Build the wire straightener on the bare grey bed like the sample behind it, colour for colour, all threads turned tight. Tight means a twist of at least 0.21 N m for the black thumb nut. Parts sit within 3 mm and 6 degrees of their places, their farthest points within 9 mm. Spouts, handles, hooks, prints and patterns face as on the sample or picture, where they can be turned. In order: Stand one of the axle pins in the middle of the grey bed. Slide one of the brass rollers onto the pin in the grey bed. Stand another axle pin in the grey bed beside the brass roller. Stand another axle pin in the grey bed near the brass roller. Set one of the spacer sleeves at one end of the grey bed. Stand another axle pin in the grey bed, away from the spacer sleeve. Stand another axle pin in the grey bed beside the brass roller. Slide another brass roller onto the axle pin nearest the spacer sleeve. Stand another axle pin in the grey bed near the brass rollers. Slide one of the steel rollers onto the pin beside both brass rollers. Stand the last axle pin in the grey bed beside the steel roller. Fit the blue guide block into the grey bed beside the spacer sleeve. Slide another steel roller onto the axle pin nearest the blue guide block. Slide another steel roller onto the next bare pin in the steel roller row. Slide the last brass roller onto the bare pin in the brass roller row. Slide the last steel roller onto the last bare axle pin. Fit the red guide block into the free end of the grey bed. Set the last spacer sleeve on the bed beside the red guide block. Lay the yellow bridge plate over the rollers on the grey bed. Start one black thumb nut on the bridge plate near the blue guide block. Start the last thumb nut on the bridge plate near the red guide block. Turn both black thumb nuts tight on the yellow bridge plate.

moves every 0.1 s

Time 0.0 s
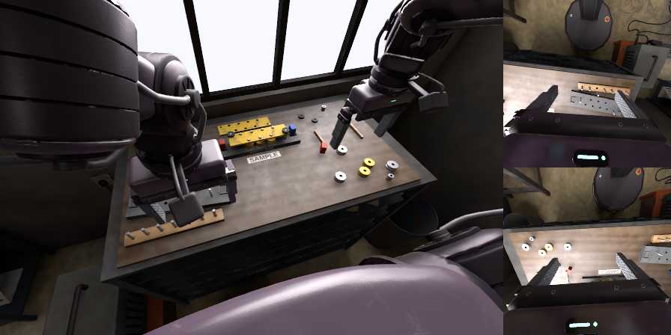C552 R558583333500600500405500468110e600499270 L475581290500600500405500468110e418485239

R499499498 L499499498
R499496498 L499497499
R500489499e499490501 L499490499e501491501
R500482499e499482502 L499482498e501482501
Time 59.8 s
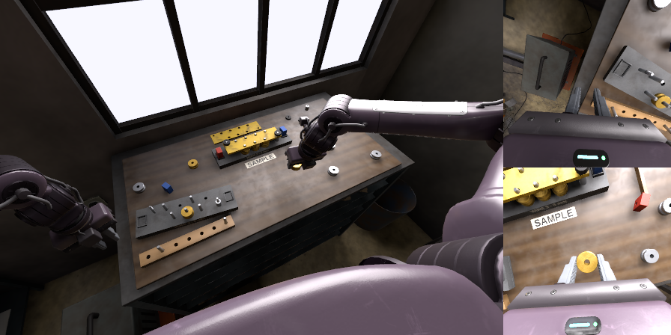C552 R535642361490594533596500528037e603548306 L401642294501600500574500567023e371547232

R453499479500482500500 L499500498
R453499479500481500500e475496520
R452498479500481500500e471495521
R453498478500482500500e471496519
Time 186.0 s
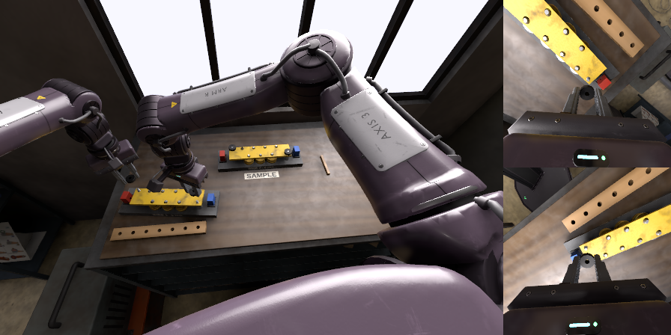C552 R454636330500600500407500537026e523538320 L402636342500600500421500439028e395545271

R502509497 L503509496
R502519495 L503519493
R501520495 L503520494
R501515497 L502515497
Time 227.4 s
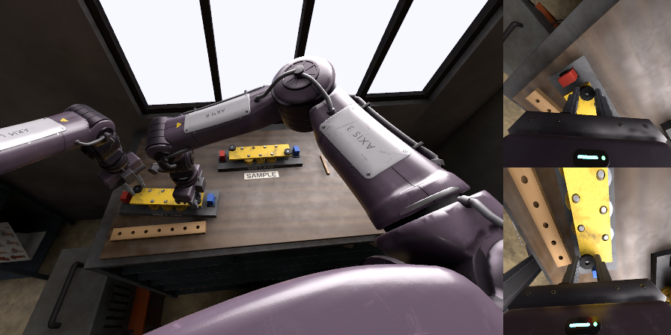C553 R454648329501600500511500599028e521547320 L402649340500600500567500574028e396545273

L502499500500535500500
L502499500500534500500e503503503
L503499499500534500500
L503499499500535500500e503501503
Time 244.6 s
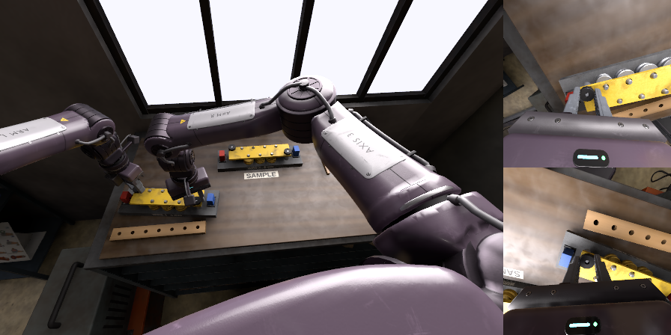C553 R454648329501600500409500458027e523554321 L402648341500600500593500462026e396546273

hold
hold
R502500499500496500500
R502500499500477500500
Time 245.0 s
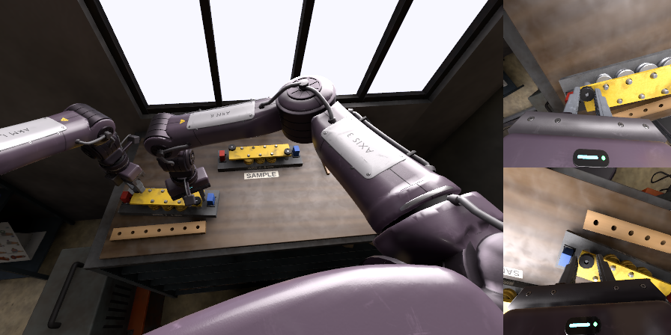C552 R454648329501600500411500455035e523554321 L402648341500600500593500462026e396546273

R501499499500457500500
R501499499500448500500e493485497
R502499499500447500500
R502499499500447500500
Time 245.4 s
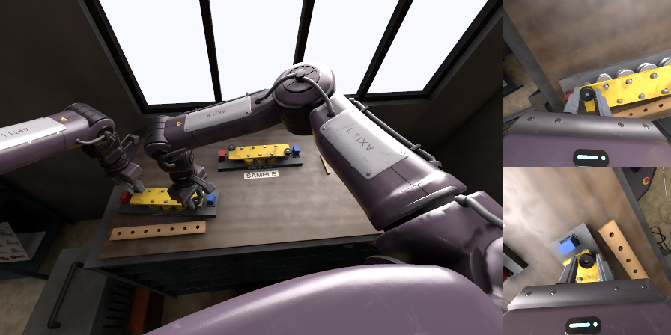C552 R454648328501600500464501407035e521548321 L402648341500600500593500462026e396546273

R501500499499447500500e493486496
R501499500499446500500
R501499500500446501500
R502499499500447501500e492486494
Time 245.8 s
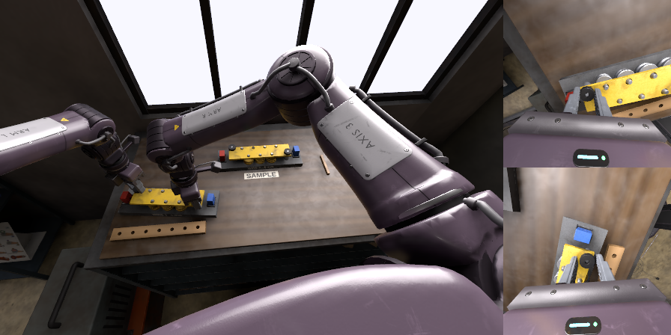C552 R454648329500600500544500410035e519542319 L402649341500600500593500462026e396546273

R502499499500447500500
R501499499500447500500e493493495
R501499499500447500500e498501499
R501499500500447500500e499503500
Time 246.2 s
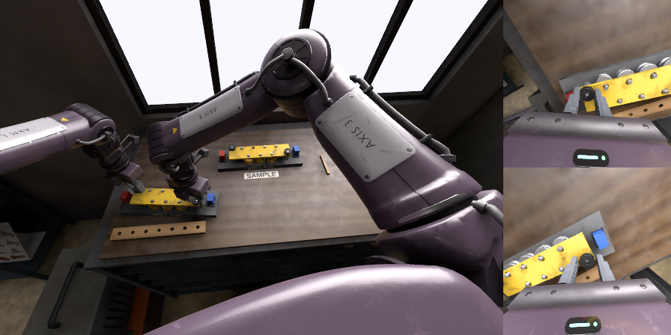C552 R454648329501600500596499471035e517537317 L402648341500600500593500462026e396546273

R501499500500447500500e498501499
R501500499500447500500e496500498
R501500499499447500500e498500499
R502499499499446500500e500504501
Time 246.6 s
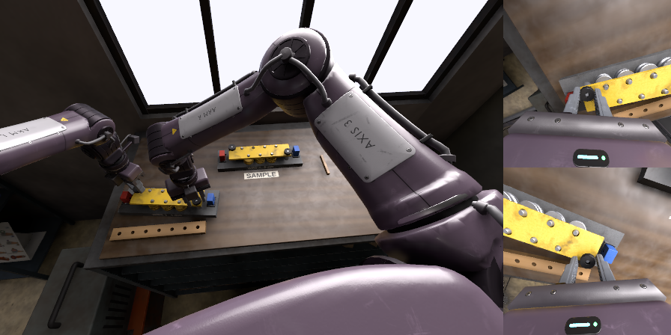C552 R454648329501600500587499550035e516537317 L402648341500600500593500462026e396546273

R502499499500447500500e501503501
R501499499500447501500e499502500
R501499500500446500500e498500499
R501499500500446500500e498501499
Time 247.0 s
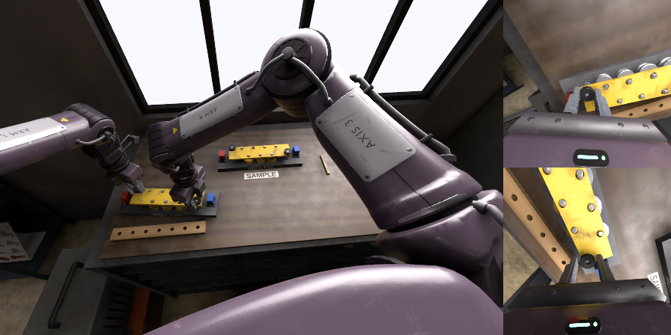C552 R454648329501600500522500597035e516537317 L402649341500600500593500462026e396546273

R501499499499447500500e499503500
R502500499499447500500e498504500
R502500499500447500500e498501499
R501499499500446500500e498501499
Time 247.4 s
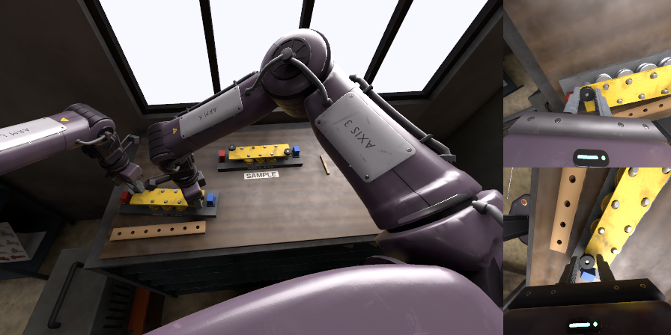C552 R454648328501600500444500583035e516537317 L402648341500600500593500462026e396546273

R501499500500446500500e497502499
R501499499499447500500
R502499499499451500500
R501499499500470500500
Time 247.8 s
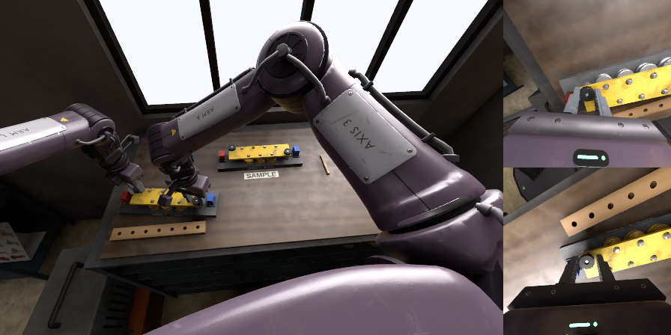C552 R454648329501600500401501517035e515534315 L402648341500600500593500462026e396546273

R501500499500490500500
hold
R502499500500500501465
hold
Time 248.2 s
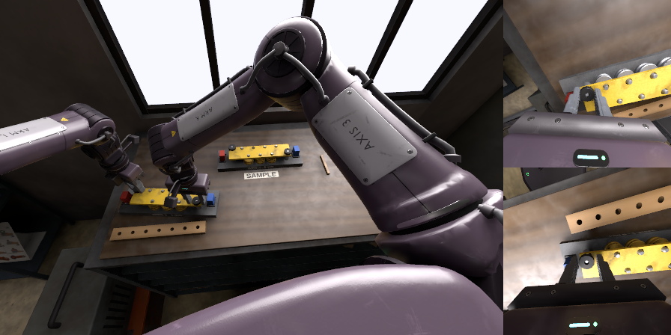C552 R454648329501600500400501508035e514533315 L402648341500600500593500462026e396546273

hold
hold
R501499499500504500500
R501499499500523500500
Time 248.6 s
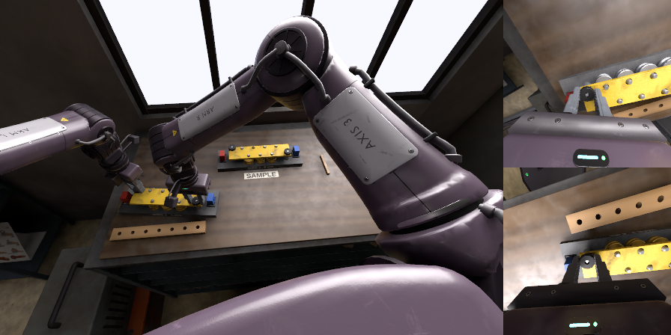C552 R454648329500600500401500510028e515534315 L402648341500600500593500462026e396546273

R501499499500543500500
R501499499500552500500
R501499499500554500500
R501499499500553500500
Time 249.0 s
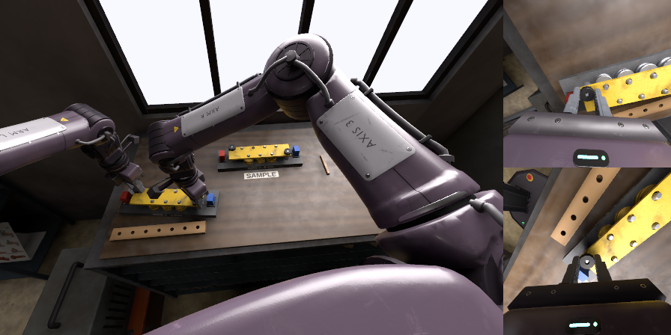C553 R454648329500600500433500574028e518540318 L402648341500600500593500462026e396546273

R501499499500553500500
R501499499500553500500
R501499499500553500500
R501499499501553500500
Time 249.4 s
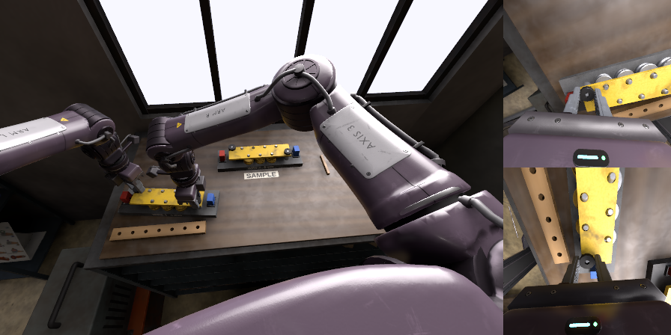C553 R454648329500600500509500600028e521547320 L402648341500600500593500462026e396546273

R501499499501554500500
R501499499500554500500e500509501
R501499499500553500500e498502499
R501499499501553500500e497500500
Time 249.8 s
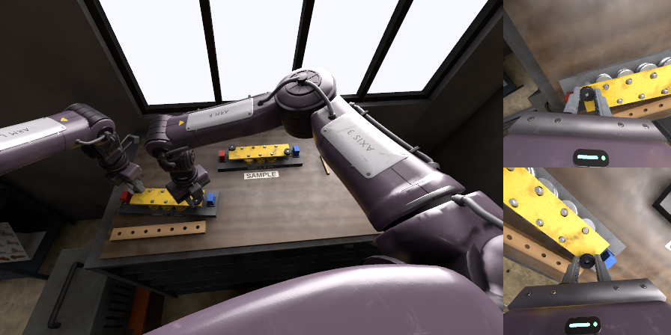C553 R454648329501600500579500561028e522551321 L402649341500600500593500462026e396546273

R501499499501553500500e497499499
R501499499501553500500e497501500
R501499499500554500500e498503500
R501499499500554500500e498502499
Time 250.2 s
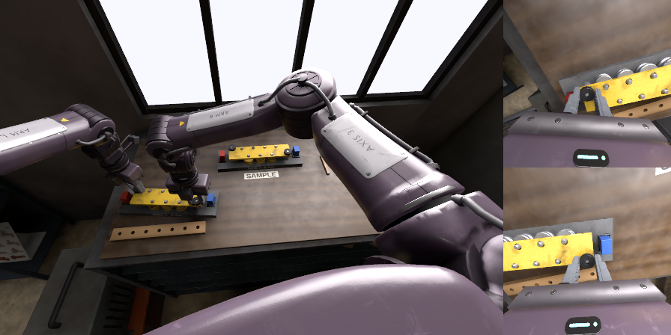C553 R454649329500600500599500484028e522552321 L402649341500600500593500462026e396546273

R501499499500553500500e497501500
R501499499500553500500e497500500
R501499499500553500500e497500499
R501499499500553500500e498503500
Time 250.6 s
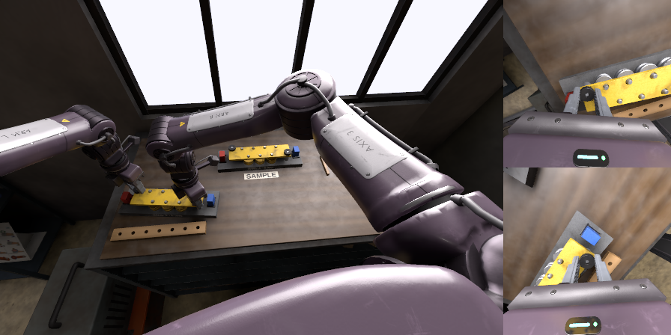C553 R454650329500600500556500417028e522553321 L402650341500600500593500462026e396547273

R501499499500554500500e498501500
R501499499500554500500e498502500
R501499499500553499500e496503499
R501499499500553500500e497501499
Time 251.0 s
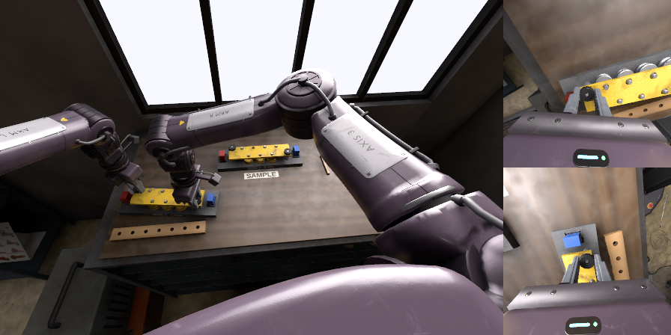C552 R454648329501600500477500403028e522552321 L402648341500600500593500462026e396546273

R501500499501554500500e497502500
R501500499501554500500
R501499499500550500500
R501499499500530500500
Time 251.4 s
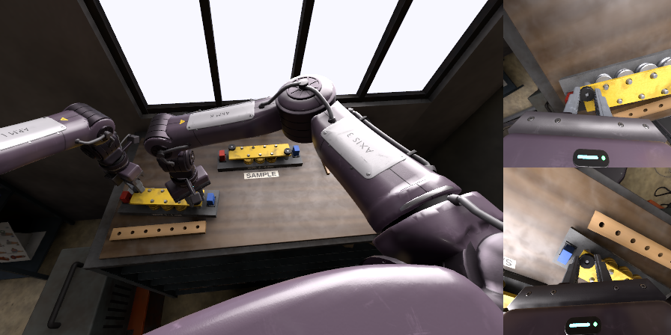C553 R454648329501600500414501449028e523555321 L402648341500600500593500462026e396546273

R501499499500510500500
hold
hold
R501499499500500500510
R501499499500500501507
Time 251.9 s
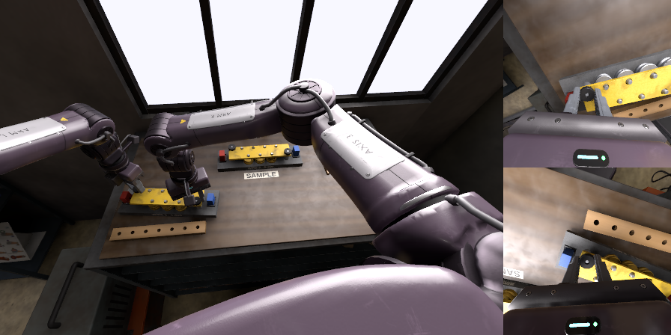C553 R454648329501600500410501457028e523556321 L402648341500600500593500462026e396546273

hold
hold
hold
hold
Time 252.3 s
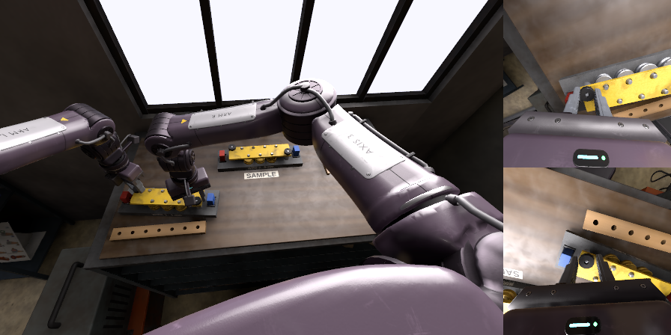C552 R454648329500600500410500457035e523556322 L402648341500600500593500462026e396546273

R502500499500488500500
R502500499500466500500e494489499
R501499499500451500500
R501499499500447500500
